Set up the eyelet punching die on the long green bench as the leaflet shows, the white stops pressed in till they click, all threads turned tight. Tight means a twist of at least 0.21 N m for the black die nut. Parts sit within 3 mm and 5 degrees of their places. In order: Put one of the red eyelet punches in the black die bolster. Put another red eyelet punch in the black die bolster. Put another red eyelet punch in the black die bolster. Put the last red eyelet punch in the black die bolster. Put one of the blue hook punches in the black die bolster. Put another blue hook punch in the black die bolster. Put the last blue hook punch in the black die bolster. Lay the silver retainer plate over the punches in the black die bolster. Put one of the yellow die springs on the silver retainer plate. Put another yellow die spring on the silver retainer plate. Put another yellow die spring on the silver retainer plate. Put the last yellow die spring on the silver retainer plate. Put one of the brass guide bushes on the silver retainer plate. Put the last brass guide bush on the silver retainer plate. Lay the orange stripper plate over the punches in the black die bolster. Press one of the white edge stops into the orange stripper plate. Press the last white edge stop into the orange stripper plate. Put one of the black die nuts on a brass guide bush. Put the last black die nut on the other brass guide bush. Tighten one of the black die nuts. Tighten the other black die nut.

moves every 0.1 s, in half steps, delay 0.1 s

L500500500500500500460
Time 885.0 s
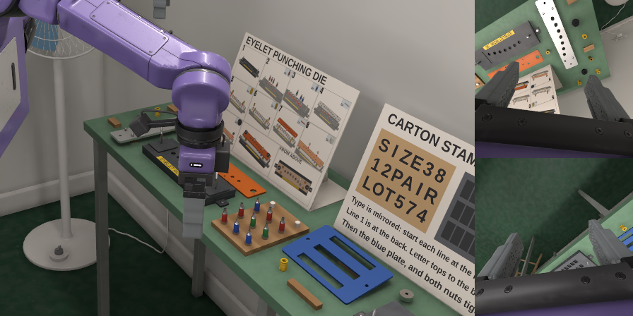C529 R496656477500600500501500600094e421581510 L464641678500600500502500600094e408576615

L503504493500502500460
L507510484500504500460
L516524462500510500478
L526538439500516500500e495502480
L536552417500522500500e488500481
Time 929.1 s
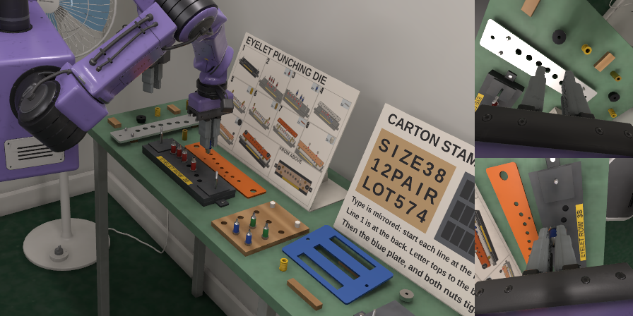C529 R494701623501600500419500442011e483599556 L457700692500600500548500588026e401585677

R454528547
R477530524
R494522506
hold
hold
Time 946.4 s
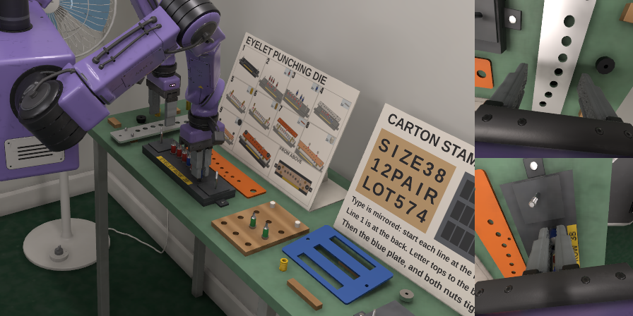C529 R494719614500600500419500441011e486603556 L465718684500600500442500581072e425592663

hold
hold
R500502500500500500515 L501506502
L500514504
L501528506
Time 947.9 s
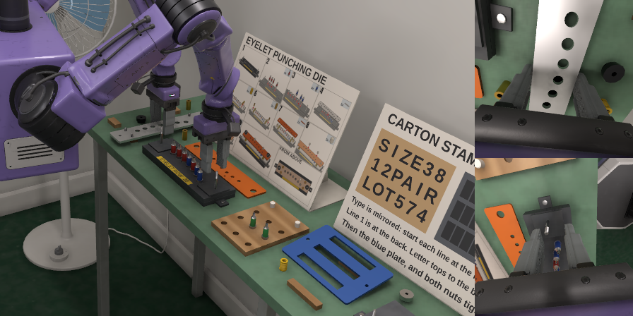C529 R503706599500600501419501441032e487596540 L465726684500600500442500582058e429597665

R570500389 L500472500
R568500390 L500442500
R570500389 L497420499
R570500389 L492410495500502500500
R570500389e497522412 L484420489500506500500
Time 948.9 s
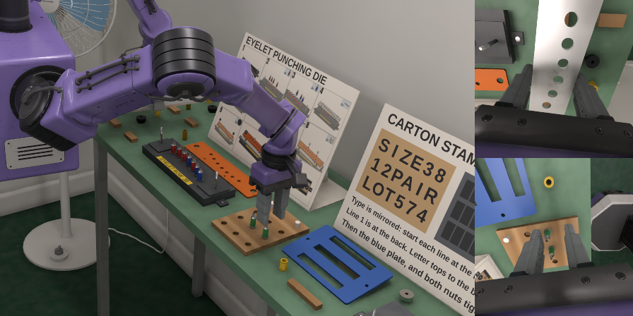C529 R535707549500600500419500441032e488605499 L458706678501600500461500592058e414582660

R538568439 L484498456501544502500
R520568469 L504498450501544502500
R509552488 L520500448500544500500
R503528498 L530500446500544500500
L536498447500544500500
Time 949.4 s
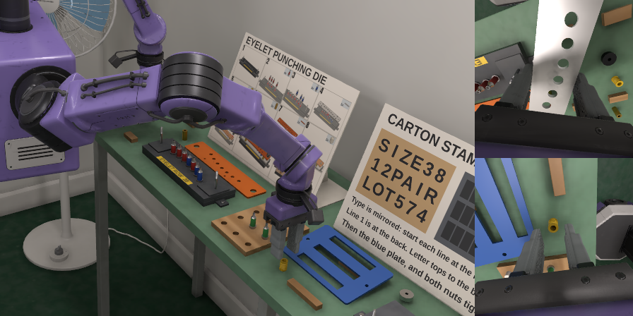C529 R540719541499600500419499441032e491612498 L459706668500600501494499600058e413581657

R498502501 L539498445498544501500
L541498444498544501500
L541498444499544498500
L540500447499544498500
L540498451499544498500
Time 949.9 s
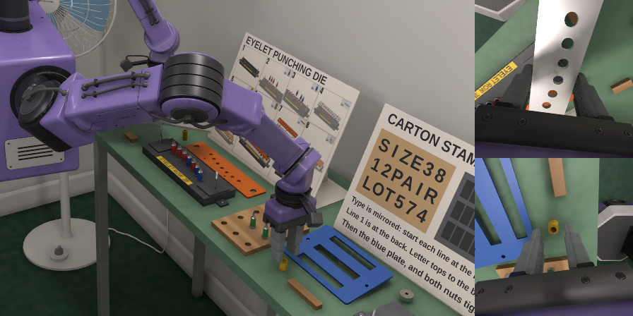C529 R540720541500600500419500442032e491612498 L468706656500600501527499596058e418583655

L542498458500544500500
L544498468500544500500
L546500476500544500500
L546500488500544500500
L547500497500544500500
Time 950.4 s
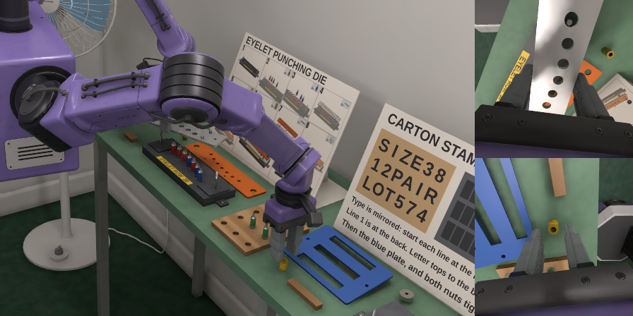C529 R540720541500600500419500442032e491612498 L476706649500600500555500584058e422586656

L550500509499542498500
L550500516499542498500
L544500522499536498500
L534500521500528500500
L520498513500516500500
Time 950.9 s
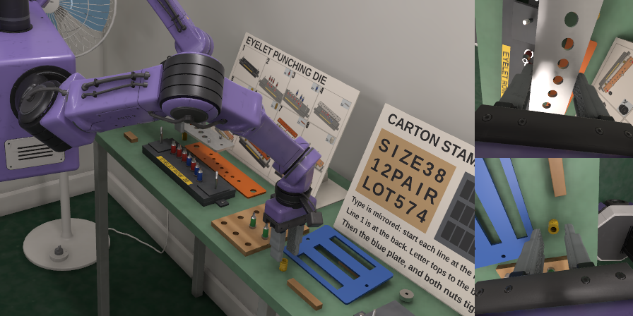C529 R540720541500600500419500442032e491612498 L487707652500600500578500563058e427593661

hold
hold
L500498500
hold
L500498500
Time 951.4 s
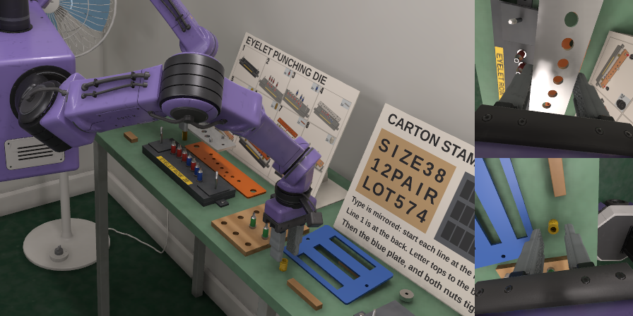C529 R540720541500600500419500442032e491612498 L488707653500600500581500559058e428594663

L498498489
L497498476
L495500454
L492500434
L490500419
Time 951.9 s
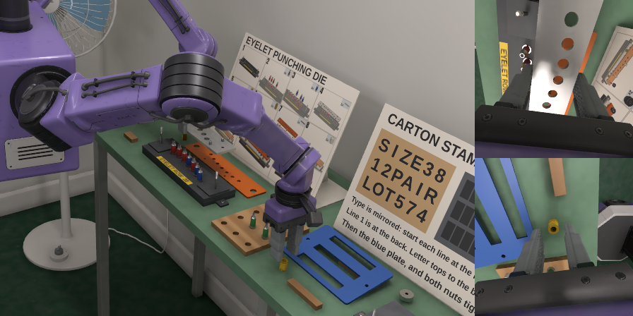C529 R540720541500600500419500442032e491612498 L488707649500600500581500559058e428594661

L487502414
L487504419
L491506428
L494512452
L497518476
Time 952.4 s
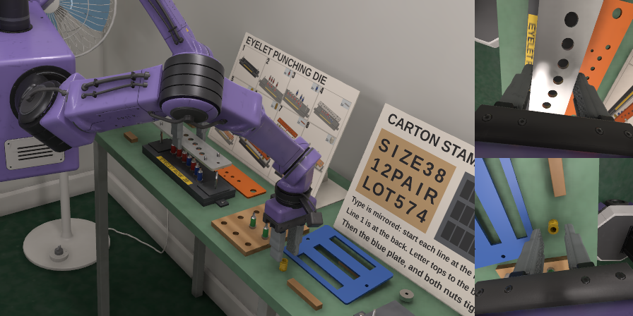C529 R540720541500600500419500442032e491612498 L486708630500600500581500559058e431593650

L499522494
L500520500
hold
hold
hold
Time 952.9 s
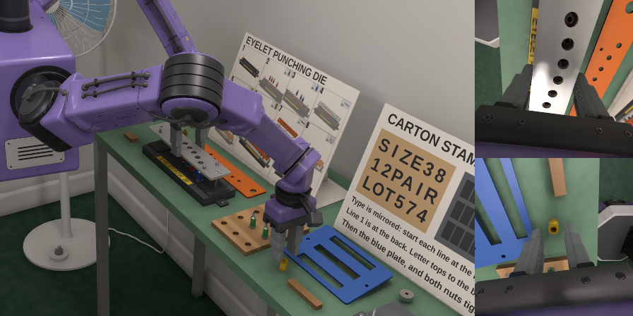C529 R540720541500600500419500442032e491612498 L486712630500600500581500559058e433595649

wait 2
L498506501
L498516501
L500526500
L500532500
L500536500
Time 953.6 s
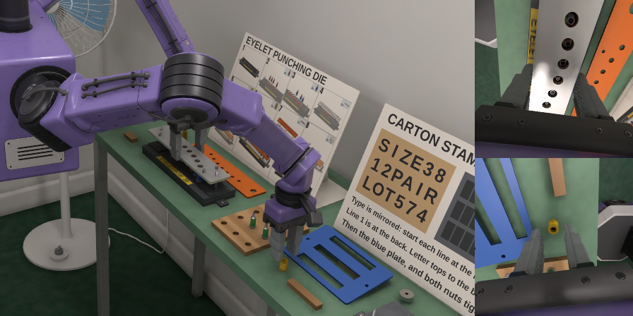C529 R540720541500600500419500442032e491612498 L486716630500600500581500559058e435597648

L500536500
L500528500
L500520500
L498510501
hold
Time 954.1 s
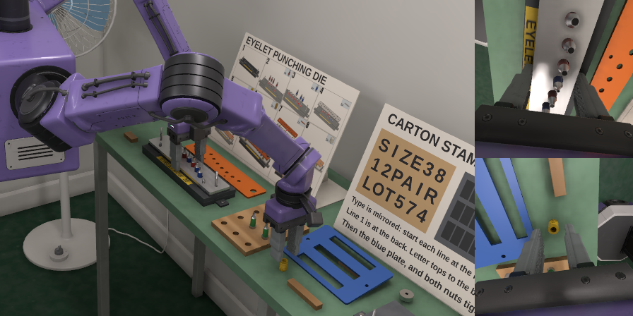C529 R540720541500600500419500442032e491612498 L486722630500600500581500559058e438600647

hold
hold
R502512499 L500502500501502502514
R502526496
R502536496
R502534499 L500498500
